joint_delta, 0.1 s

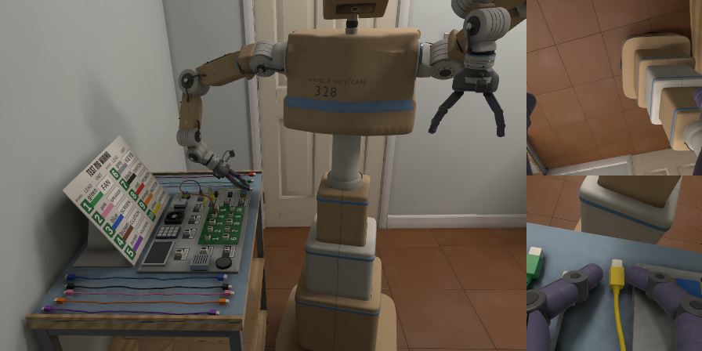R joints -26 76 -40 85 -40 39 56, 23 -380 20, -14 76 -64, 95 28 13, 17, tips 0 -17 146, 0 17 146. L joints 143 35 -122 103 -84 40 -122, 360 303 416, 0 0 -100, 0 -100 0, 126, tips 0 75 146, 0 -74 147. Torso joints 660. Base. Camera 1364 98 772, -86 -26 -45, -27 96 -5

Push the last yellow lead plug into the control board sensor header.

R486500497493511507491501t500500500i500501501 L500500500501500500501500 B500500500
